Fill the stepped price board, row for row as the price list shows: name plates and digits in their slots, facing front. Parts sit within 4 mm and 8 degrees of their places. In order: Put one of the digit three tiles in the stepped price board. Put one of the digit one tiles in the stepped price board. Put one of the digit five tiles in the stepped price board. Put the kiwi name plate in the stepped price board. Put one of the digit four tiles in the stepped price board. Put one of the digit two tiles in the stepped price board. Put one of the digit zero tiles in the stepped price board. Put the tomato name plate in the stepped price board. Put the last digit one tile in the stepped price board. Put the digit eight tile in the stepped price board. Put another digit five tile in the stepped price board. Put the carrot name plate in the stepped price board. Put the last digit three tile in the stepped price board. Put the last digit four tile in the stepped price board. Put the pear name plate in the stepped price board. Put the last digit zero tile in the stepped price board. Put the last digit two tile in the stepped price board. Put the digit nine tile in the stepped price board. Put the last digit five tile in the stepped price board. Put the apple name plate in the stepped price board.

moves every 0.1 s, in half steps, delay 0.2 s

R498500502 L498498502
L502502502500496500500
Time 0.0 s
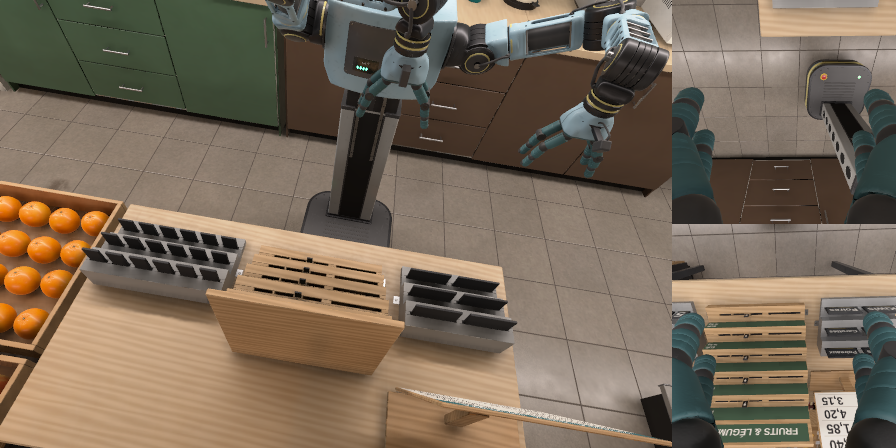C554 R539619409500600500599500484112t519434631i519566631m481566631r481434631e478579453 L628632394500600500401500516112t519566631i519434631m481434631r481566631e658592463

L514516501500482500500e508516499
L536540497498458500500e522542500
R498498504 L560574494498430500500e536576503
L580608492498402502500e545608510
L592638497498378502500e543630512
L591658505500362500500e538646522
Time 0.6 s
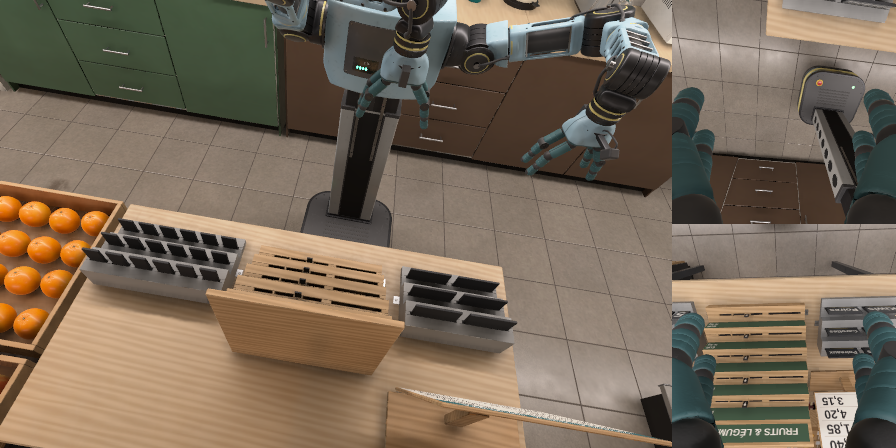C554 R539620408500600500599500484112t519434631i519566631m481566631r481434631e478579453 L633637393500600500400500497112t519566631i519434631m481434631r481566631e661598463

L582666516500358500500e527652530
L567660526502366498500e514646537
L549640529502384498500e503624536
L531608527502410498500e497592530
L516570521502442498500e496556520
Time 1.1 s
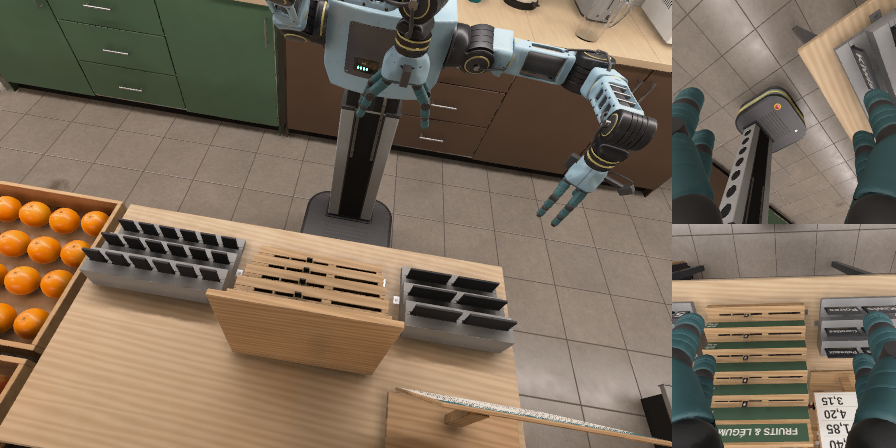C554 R539619408500600500599500484112t519434631i519566631m481566631r481434631e478579453 L651667393498600499439498420112t519566631i519434631m481434631r481566631e668626468

L507536513e497526508
L501514508502488498500e498510502
hold
hold
hold
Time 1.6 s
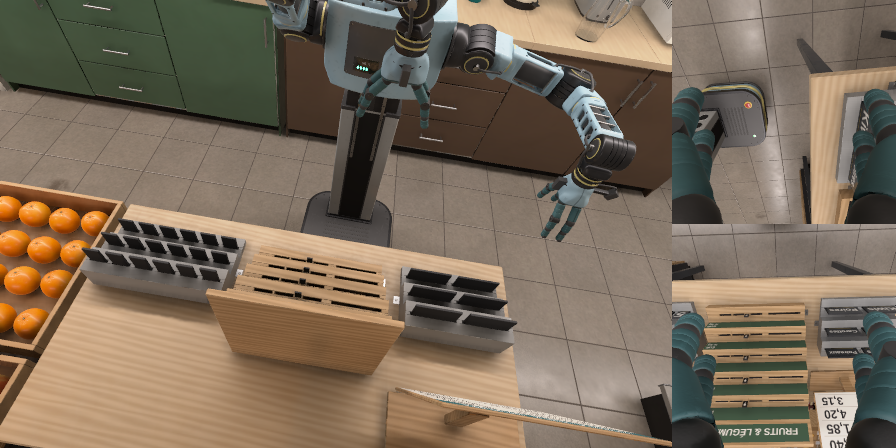C554 R539619409500600500599500484112t519434631i519566631m481566631r481434631e478579453 L655682397499600500477500403112t519566631i519434631m481434631r481566631e668639472

hold
B504497501
B511490503
B521481505
B530473507
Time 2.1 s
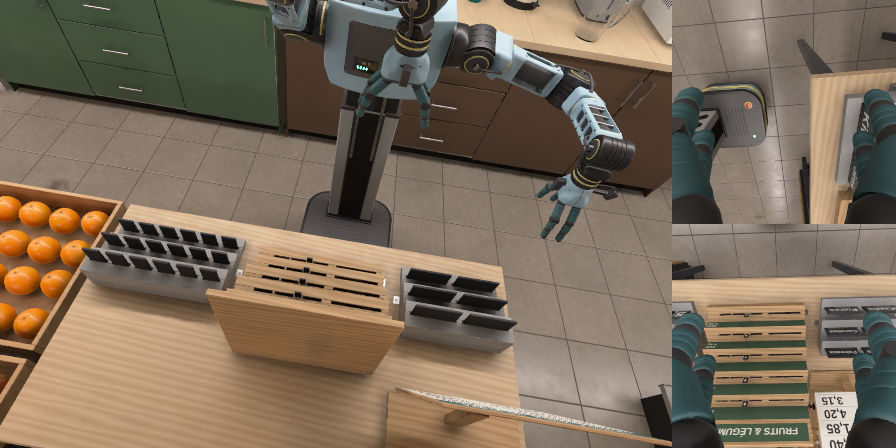C554 R539619408500600500599500484112t519434631i519566631m481566631r481434631e478579452 L655682397499600500477500403112t519566631i519434631m481434631r481566631e667639471

B538466509
B543462511
B547459512
B548458512
B547458511
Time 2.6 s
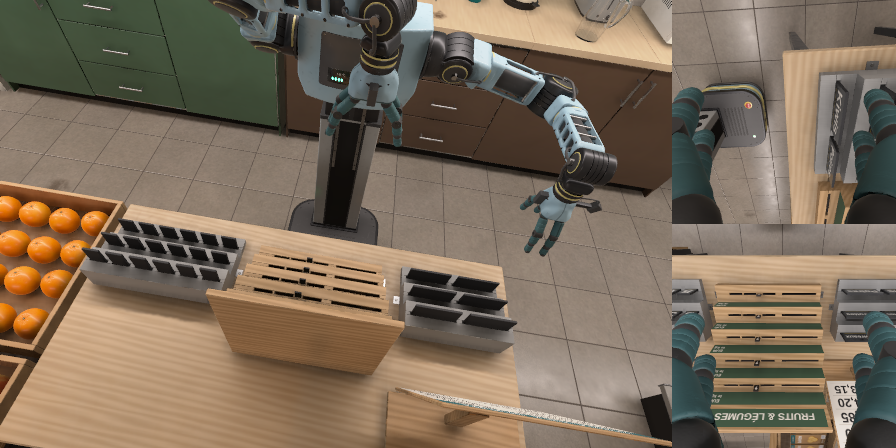C554 R522619391500600500599500487112t519434631i519566631m481566631r481434631e462579436 L638682384500600500480500402112t519566631i519434631m481434631r481566631e651639460

L500498504 B544460511
B540464510
B534470508
B526477506
B517485504
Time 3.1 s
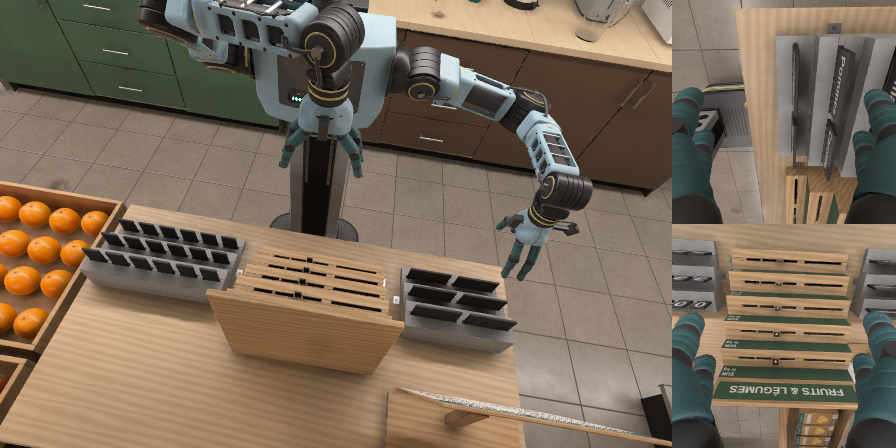C554 R502620370500600500600500491112t519434631i519566631m481566631r481434631e440579412 L619682367500600501484501401112t519566631i519434631m481434631r481566631e628639444

B507493502
hold
hold
hold
hold
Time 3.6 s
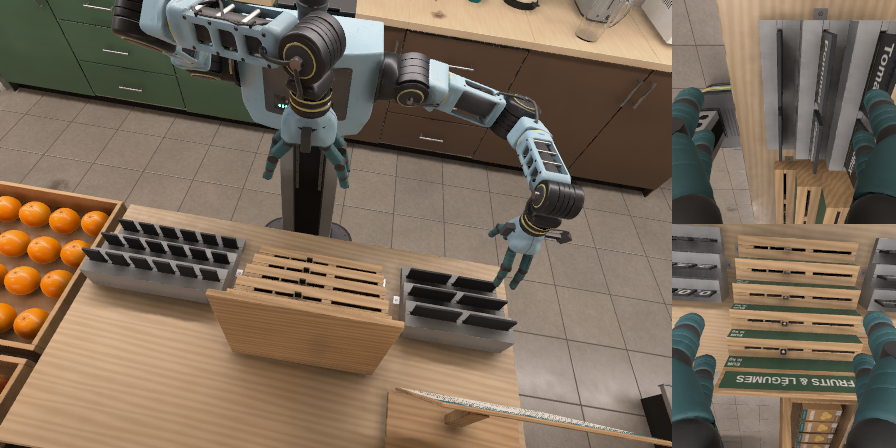C554 R498619365500600500600500492112t519434631i519566631m481566631r481434631e433579404 L614682363500600500485500401112t519566631i519434631m481434631r481566631e621640439

hold
hold
hold
hold
hold
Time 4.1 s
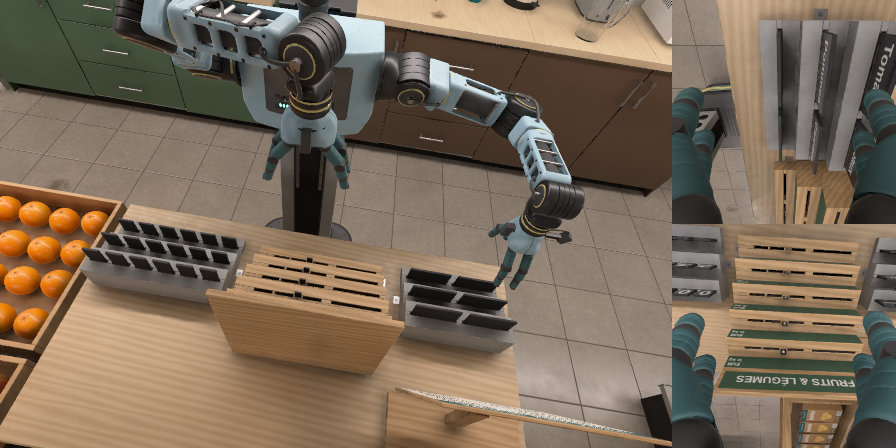C554 R498620365500600500600500492112t519434631i519566631m481566631r481434631e433579404 L614682363500600501485500401112t519566631i519434631m481434631r481566631e621639438

hold
hold
hold
hold
R494504504500490500500t500511500i500490500m500490500r500510500 L498500504t500489500i500511500m500511500r500489500
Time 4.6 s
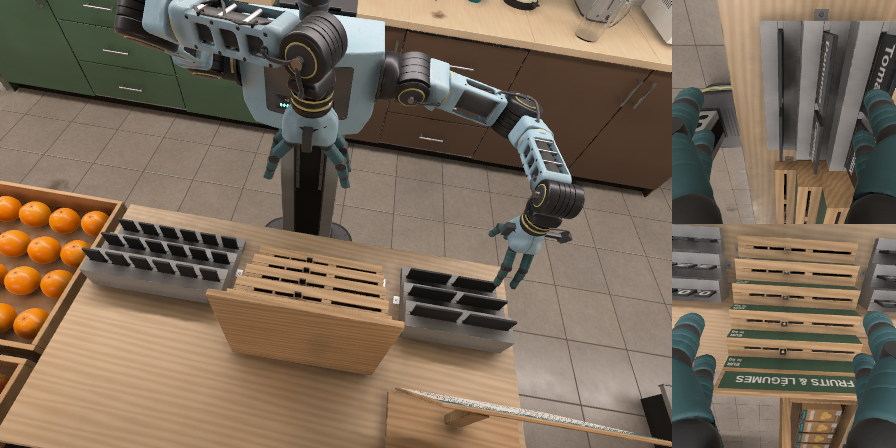C554 R498619365500600500600500492112t519434631i519566631m481566631r481434631e433579404 L614682363500600500485500401112t519566631i519434631m481434631r481566631e621639438

R488508504500482500500t500512500i500488500m500488500r500512500 L500502504t500488500i500512500m500512500r500488500
R480518504500474500500t500511500i500489500m500489500r500511500 L500504504t500489500i500511500m500511500r500489500
R470528506500470500500t500510499i500490499m500490499r500510499 L500504504t500489500i500511500m500511500r500489500
R460540508500466500500t500511500i500489500m500489500r500511500 L500506504t500489500i500511500m500511500r500489500
R452550509500464500500t500511500i500489500m500489500r500511500 L500508504t500489500i500511500m500511500r500489500
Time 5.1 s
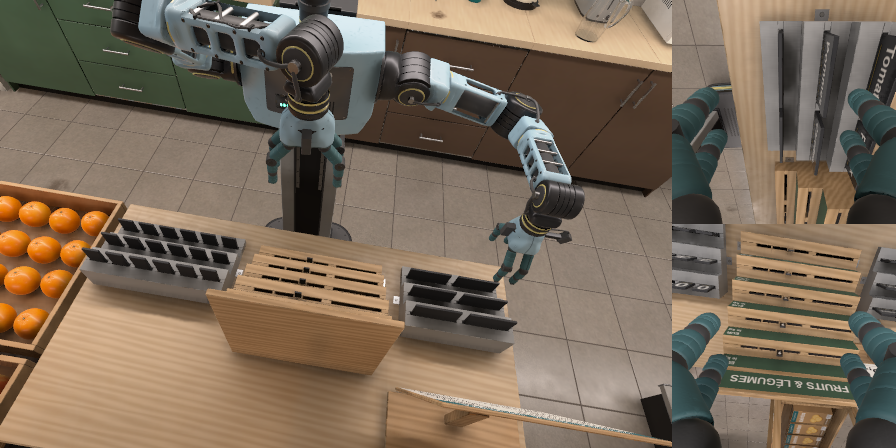C554 R496621365500600500600500502091t519447631i519554632m481554632r481446632e432580403 L615683363500600500485500401092t519553631i519446631m481446631r481554631e621639439

R444558511500464500500t500512500i500489500m500489500r500511500e438522497 L502510504t500489500i500511500m500511500r500489500
R436566511500462500500t500511500i500489500m500489500r500511500e434526499 L502514504t500489500i500511500m500511500r500489500
R432570511500460500500t500512500i500489500m500489500r500511500e430530501 L502516504t500489500i500511500m500511500r500489500
R430572511500458500500t500512500i500489500m500489500r500511500e430534501 L502518504t500488500i500511500m500511500r500489500
R430574511500456500500t500512500i500488500m500488500r500512500 L500520504t500488500i500512500m500512500r500488500
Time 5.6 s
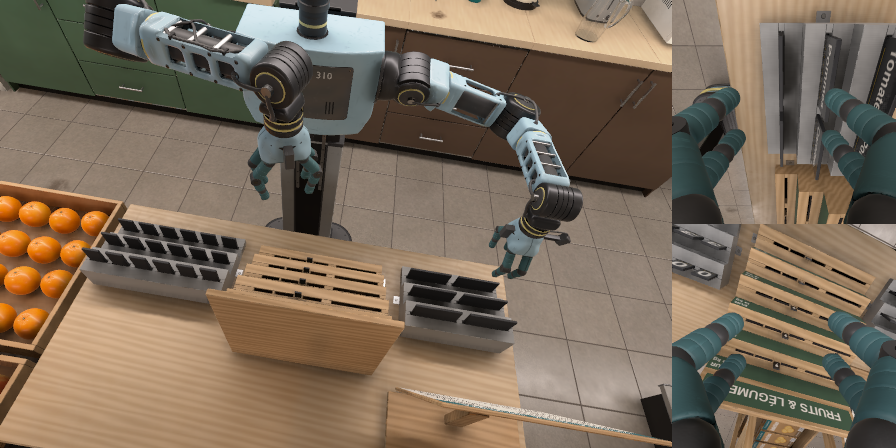C554 R486632367500600500596500527057t519465631i519538631m481538631r481462631e420584402 L615685363500600500485500401058t519536631i519462632m481462632r481538632e621640439

R430574511500454500500t500512500i500488500m500488500r500512500 L500524504t500487500i500512500m500512500r500488500
R430574513500452500500t500506500i500487500m500487500r500513500 L500526504t500494499i500513499m500513499r500487499
R432574513500450500500t500505500i500494500m500494500r500506500 L500526502t500495499i500506499m500506499r500494499
R432574513500450502500t500501499i500497499m500497499r500503499e442542513 L500526502t500499499i500503499m500503499r500497499
R432574511500450502500t500505499i500494498m500494498r500506498e446540517 L498526504t500495499i500505498m500505498r500495498
